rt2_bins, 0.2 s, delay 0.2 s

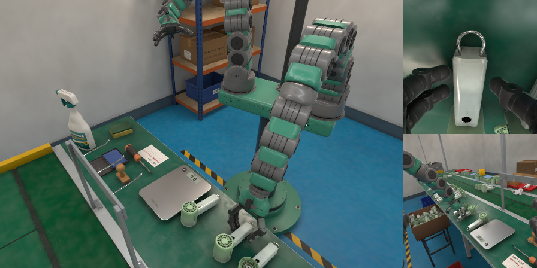R 363 -370 422, 71 71 -7, 70 -71 -11, 126, tips 0 -75 146, 12 74 147, -12 74 147. L 747 173 25, 34 -7 -94, 22 97 0, 41, tips 0 30 145, 12 -28 146, -12 -28 146. Camera 1198 333 756, -66 -45 -61, -56 83 -1

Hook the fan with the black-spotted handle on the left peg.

0 128 128 128 128 128 128 0 128 128 128 128 128 128 128 128 128 128 128 128 128 128 128 199 128 125 128 128 130 128 128 130 128
